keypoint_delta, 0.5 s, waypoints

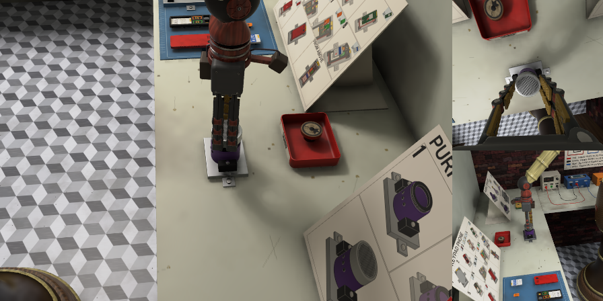R 15 617 599, -1 100 0, -8 0 -100, 57. Camera 703, 2 75 66, 100 -2 0

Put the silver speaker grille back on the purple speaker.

R500510500499500492500500510
